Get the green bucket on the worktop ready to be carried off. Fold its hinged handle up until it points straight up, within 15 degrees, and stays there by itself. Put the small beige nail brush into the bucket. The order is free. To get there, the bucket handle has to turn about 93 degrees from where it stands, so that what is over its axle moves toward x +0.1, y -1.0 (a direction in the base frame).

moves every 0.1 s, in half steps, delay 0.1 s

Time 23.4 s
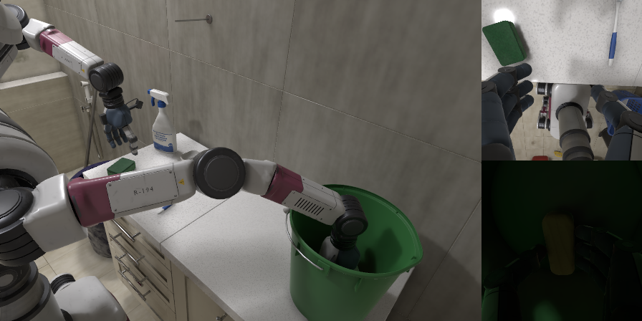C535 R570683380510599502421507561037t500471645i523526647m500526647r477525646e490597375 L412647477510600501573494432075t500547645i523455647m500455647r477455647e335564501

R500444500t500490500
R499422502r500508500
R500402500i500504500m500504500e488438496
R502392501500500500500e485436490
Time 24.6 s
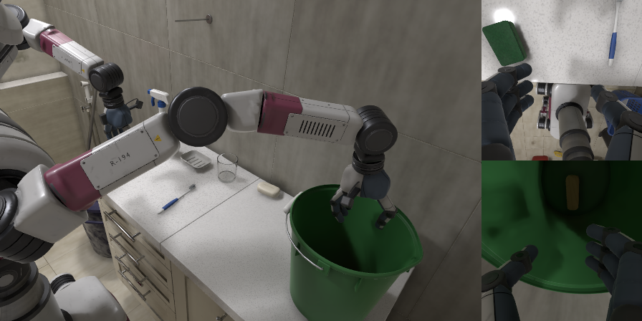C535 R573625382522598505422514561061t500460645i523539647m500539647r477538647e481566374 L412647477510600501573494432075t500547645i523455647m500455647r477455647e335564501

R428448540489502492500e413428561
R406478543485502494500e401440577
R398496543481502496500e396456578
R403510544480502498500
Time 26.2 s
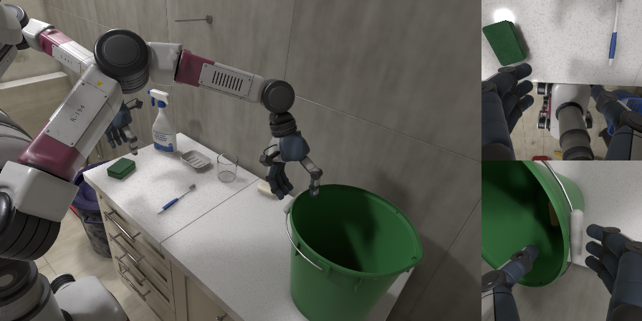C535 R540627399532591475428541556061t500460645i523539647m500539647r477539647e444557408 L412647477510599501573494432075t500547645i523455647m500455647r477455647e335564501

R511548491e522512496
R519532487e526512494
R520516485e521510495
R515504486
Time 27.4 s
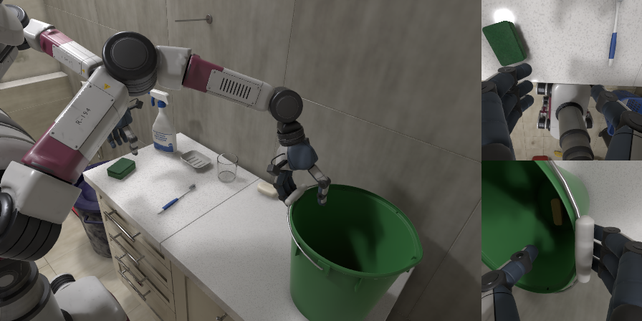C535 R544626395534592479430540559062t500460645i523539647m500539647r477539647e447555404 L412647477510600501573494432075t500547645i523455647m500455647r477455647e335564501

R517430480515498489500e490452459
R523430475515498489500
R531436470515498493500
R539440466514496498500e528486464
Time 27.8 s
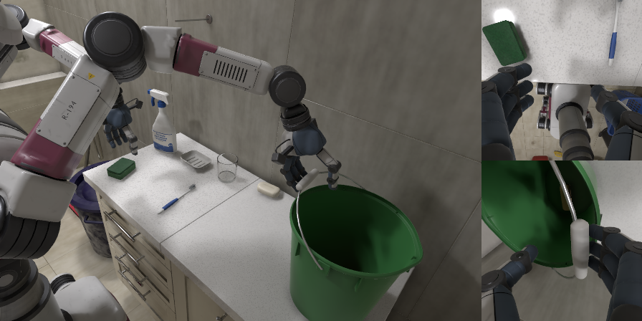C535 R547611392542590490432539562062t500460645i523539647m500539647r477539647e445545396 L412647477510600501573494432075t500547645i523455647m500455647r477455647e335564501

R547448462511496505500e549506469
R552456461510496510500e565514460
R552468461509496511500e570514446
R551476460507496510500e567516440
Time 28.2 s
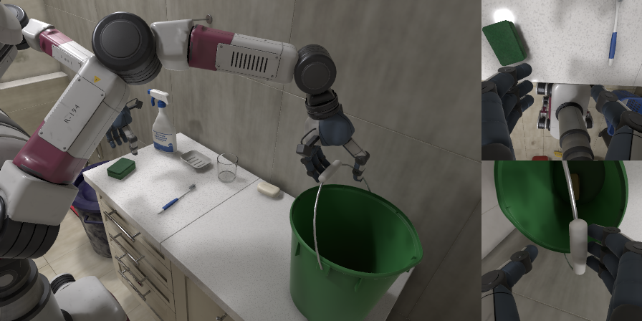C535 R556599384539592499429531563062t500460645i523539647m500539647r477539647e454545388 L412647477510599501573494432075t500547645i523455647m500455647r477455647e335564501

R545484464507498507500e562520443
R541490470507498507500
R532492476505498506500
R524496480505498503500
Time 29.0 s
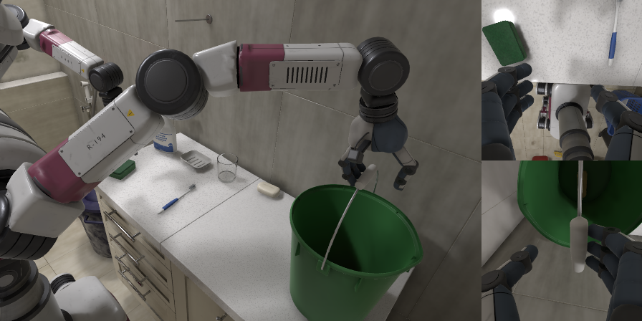C535 R570595374530595507425519563062t500460645i523539647m500539647r477539647e474553370 L412647477510599501573494432075t500547645i523455647m500455647r477455647e335564501

hold
hold
R497474505t500491500i500508500m500508500r500508500
R487446508t500483500i500517500m500516500r500516500
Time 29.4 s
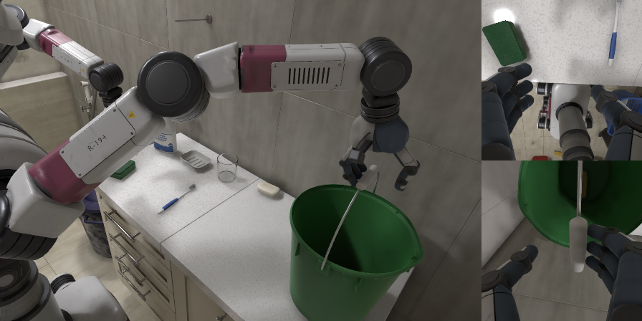C535 R570595374530595507425519563062t500460645i523539647m500539647r477539647e474553370 L412647477510599501573494432075t500547645i523455647m500455647r477455647e335564501

R468426507t500478500i500524500m500521500r500524500
R449418503t500472500i500527500m500526500r500527500
R435424495i500521499m500522499r500521499e446452521
R429436489t500485499e437452527
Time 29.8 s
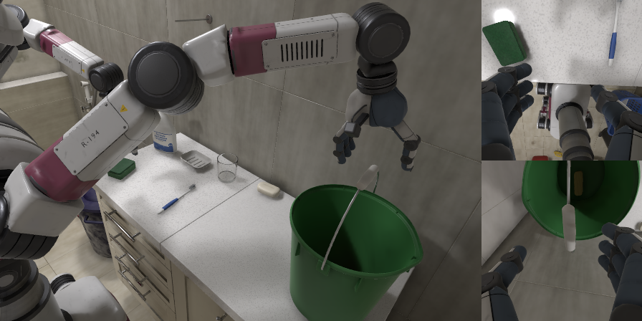C535 R564581375530595507425519563101t500440646i523561648m500560647r477561647e470548369 L412647477510600501573494432075t500547645i523455647m500455647r477455647e335564501

R439452489e445462520
R455466490t500496499e462476515
R477484494r500501500e483492510
hold
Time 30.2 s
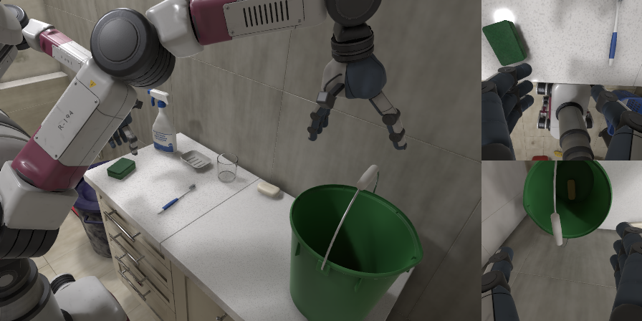C535 R551570373531595507425519563126t500426645i523574646m500574646r477573646e459540374 L411647477510600501573494432075t500547645i523455647m500455647r477455647e335564501

hold
hold
hold
hold
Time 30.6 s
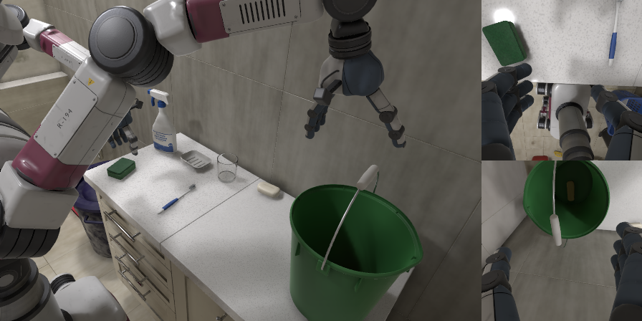C535 R551569372530595507425519563126t500424645i523574646m500574646r477574646e458540374 L412647477510600501573494432075t500547645i523455647m500455647r477455647e335564501

hold
hold
hold
hold
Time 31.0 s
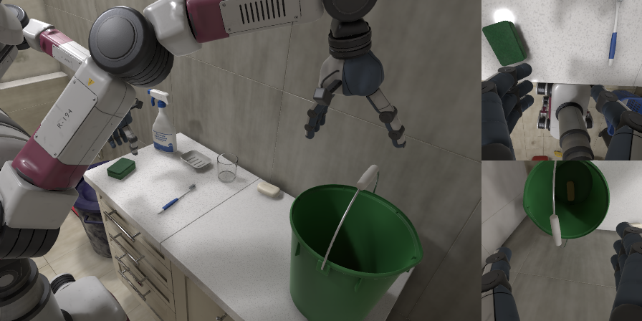C535 R551569372530595507425519563126t500424645i523574646m500574646r477574646e458540374 L412647477510600501573494432075t500547645i523455647m500455647r477455647e335564501

hold
hold
hold
hold
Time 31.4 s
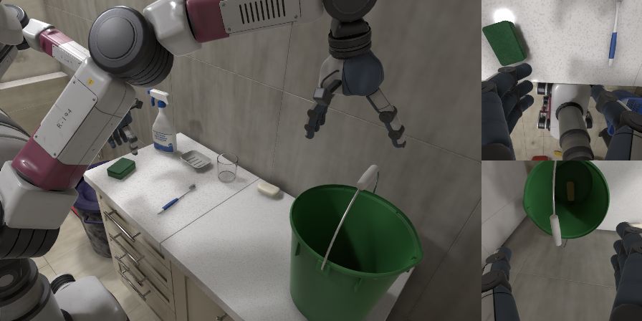C535 R551569372530595507425519563126t500424645i523574646m500574646r477574646e458540374 L412647477510599501573494432075t500547645i523455647m500455647r477455647e335564501

done
